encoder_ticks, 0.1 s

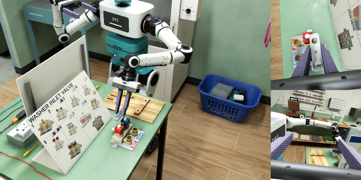R joints 45 34 5 128 -60 80 -12, 306 -82 429, -2 99 -12, 100 3 3, 128. L joints 76 64 -70 95 -114 75 42, 592 402 120, 47 9 -88, 18 -98 0, 28. Torso joints 377. Base. Camera 1347 1070 992, -64 -49 -59, -61 79 0
2564,2433,2102,3506,1369,2960,1914,128,2907,2772,1249,3128,745,2905,2522,28,377,0,0,2048

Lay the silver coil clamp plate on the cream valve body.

2563,2433,2103,3505,1370,2960,1914,128,2907,2757,1252,3056,750,2881,2466,20,377,0,0,2048
